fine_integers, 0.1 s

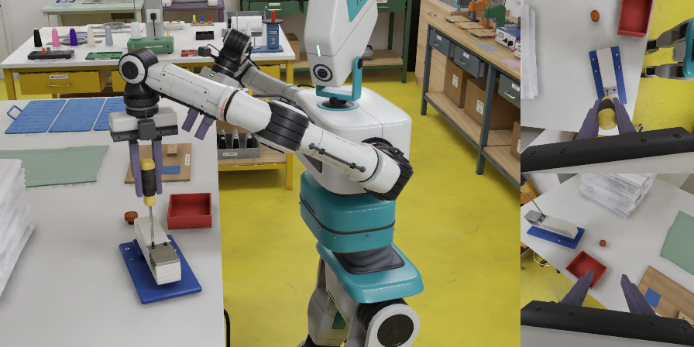R 389 -216 201, 52 16 -84, 29 -96 0, 66. L 548 162 218, 1 0 -100, -100 -8 -1, 29. Base. Camera 646 1449 791, -23 -89 -39, -97 26 -1
38889,-21594,20114,-29023,-4351,-8563,6556,54768,16166,21796,-23044,21296,-70,2882,0,0,0

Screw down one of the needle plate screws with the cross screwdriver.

38907,-21597,20109,-29024,-4349,-8560,6556,54768,16166,22196,-23502,20788,-68,998,0,3,5
